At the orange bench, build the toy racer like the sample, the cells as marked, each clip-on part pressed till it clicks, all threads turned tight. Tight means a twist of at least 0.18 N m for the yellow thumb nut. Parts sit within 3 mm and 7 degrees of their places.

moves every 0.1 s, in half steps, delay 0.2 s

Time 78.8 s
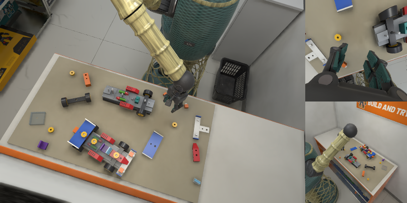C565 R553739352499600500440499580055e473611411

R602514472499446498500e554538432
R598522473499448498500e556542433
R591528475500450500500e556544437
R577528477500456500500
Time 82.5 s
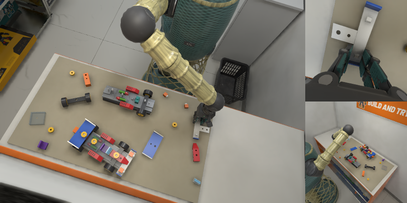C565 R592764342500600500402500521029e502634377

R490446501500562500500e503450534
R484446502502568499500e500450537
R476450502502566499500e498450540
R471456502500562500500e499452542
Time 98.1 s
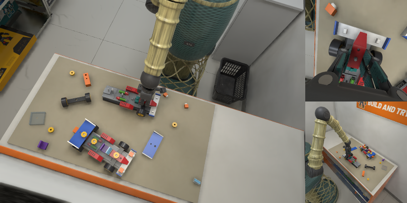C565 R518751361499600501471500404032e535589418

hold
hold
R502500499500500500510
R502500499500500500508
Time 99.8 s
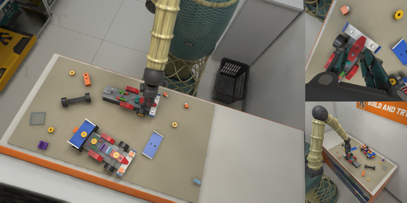C565 R521740359499600500507500400040e530584427

R549500466499434498500
R549502466501434498500e460514476
R549500466500434500500e464516473
R549502468500434500500e467518472
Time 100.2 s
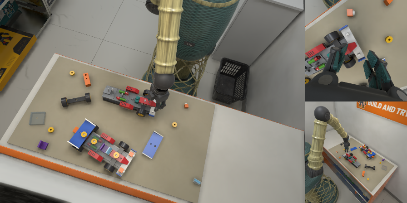C565 R530739353499600500547500411055e525585425

R549506468499432498500
R549510468499432498500
R547512467500434500500
R547516469500434500500
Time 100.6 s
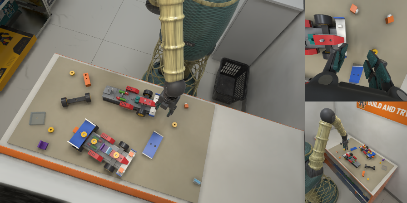C565 R542740345499600500588501452055e518589418

R548520470500434500500
R542522472499438498500
R535522476499446498500e473536460
R524516483499462498500e480528472
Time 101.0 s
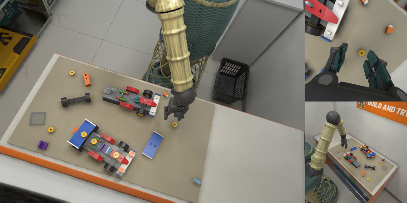C565 R552743338499600500600501502055e514596409

R516512490500478500500e491518484
R509506495498490501500e498508492
Re499500498
hold
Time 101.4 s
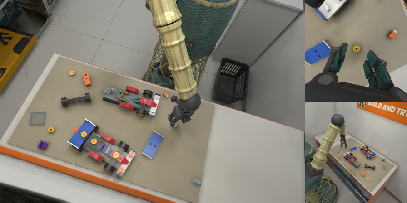C565 R558747334500600500595500531055e510603402

hold
R500512500500500500489
R500528500
R501548502
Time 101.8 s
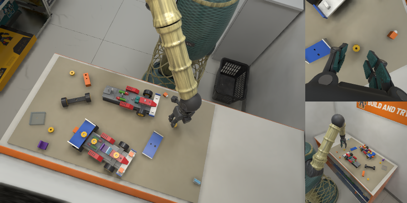C565 R558747334500600499594500533055e510603402

R501558502502502499500
R501556502
R500544500
R500530500
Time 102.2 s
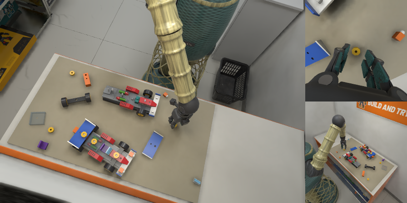C565 R558757334500600500594500533044e513607396

R502518499
R501510502
hold
hold
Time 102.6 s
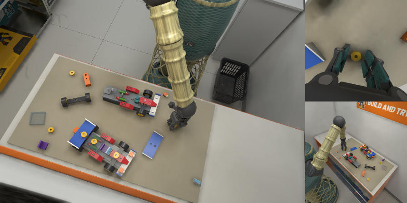C565 R558764334500600500595500533044e515611392

R500498500500500500460
R500500500500500500460
R502500499500500500460
R500500500500500500468
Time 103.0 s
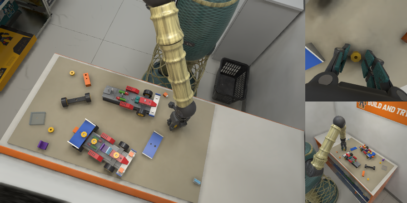C565 R558765334500600500595500533044e516611392

R500500500
hold
hold
hold
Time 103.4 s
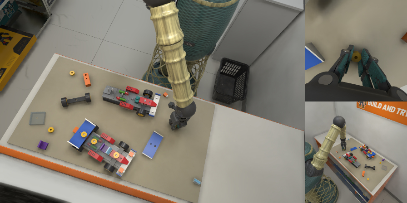C565 R558765334500600500595500533023e516611392

R500486500500498500500
R500470500500494500500
R499456502500480500500
R497448503500466500500
R493446504500460500500e441490526
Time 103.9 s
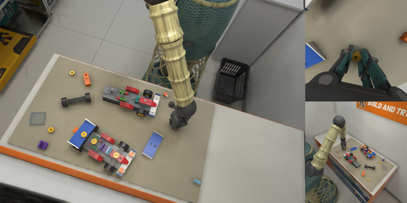C565 R558762334500600500594500535023e514609394

R489450507500458500500
R482456511500460500500
R479462514500462500500
R474468517500464500500
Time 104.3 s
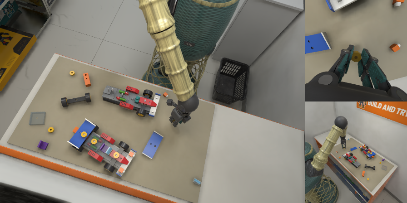C565 R557752335500600500582500557023e503606400

R468470521502462499500
R463478524502460499500
R460484527500460500500e433508528
R456490529501456502500e429512530
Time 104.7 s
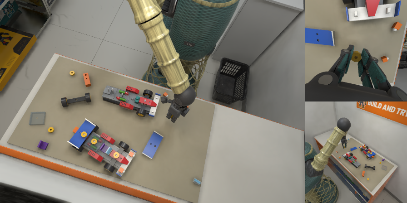C565 R552743338500600499562500578023e490605406

R451494534501452502500e426516532
R442498538500446500500
R435500543500438500500
R430502546501434502500
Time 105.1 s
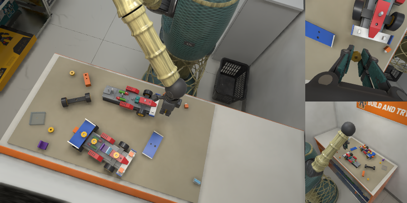C565 R541740346500600500528500596023e474608413

R432502545501436502500e409536554
R441506541501442502500e419538547
R449510534501450502500e438534540
R467510523502466501500
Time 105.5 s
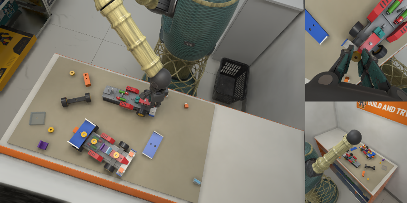C565 R526740355500600499480501598023e454615425

R481508513502480501500
hold
R499502502500498500500
hold
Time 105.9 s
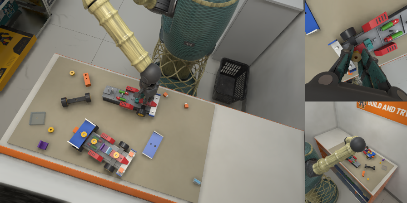C565 R518742361500600500455500589023e444620431

hold
hold
R502504499
R502508501498500501500
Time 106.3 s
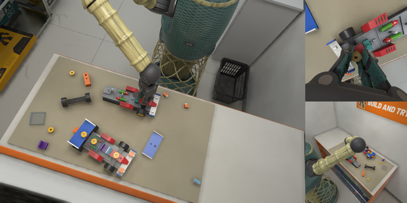C565 R517743361500600500453500588023e443621432

R502508501
R502506501
R500506500
R500506500
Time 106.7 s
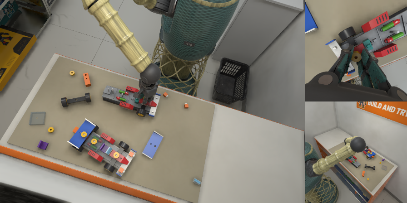C565 R517744362500600499453501588023e444621431

R500506500
R502506499
R502506499
R502506499
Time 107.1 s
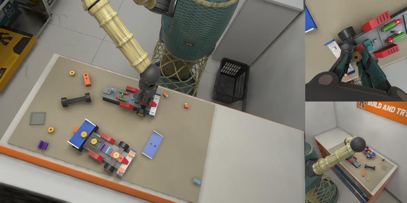C565 R517746362500600499452501588023e444621430

R500500500
hold
R502500499
hold
hold
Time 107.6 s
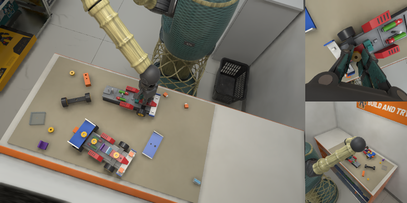C565 R517746362500600499452501588023e444621430

hold
R502500499500508500500
R502500499500546500500
R502500499499586498500
R502500499499606498500e549454497
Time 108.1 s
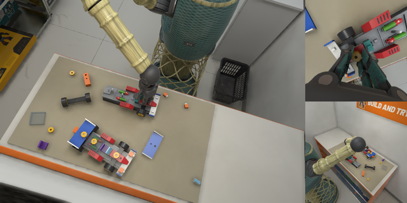C565 R517746362500600499455501589023e445621430

R502500499500612500500
R502500499502614499500
R502500499500612500500e572448497
R502500499500612500500
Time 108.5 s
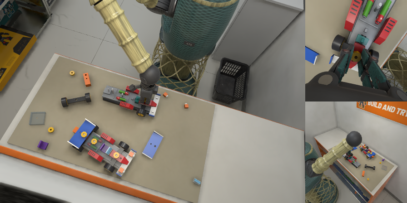C565 R517746362500600499527501596023e455610429

R502500501500612500500
R502500501500612500500
R502500501502614499500e590458494
R502500501502612499500
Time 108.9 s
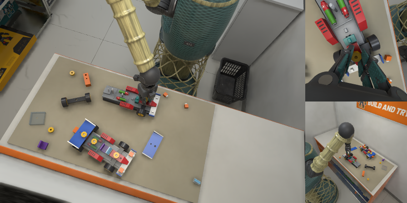C565 R517746362500600500586500552023e473599428

R502500501502612499500
R502500501500612500500
R502500501500610500500e585478492
R502500501502612499500
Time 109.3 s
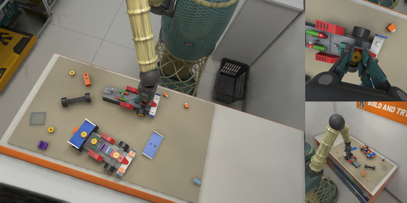C565 R517746361500600500591500458023e494590426

R503500503500610500500
R503500503500612500500
R503500503502612499500e581496493
R503500503502612499500
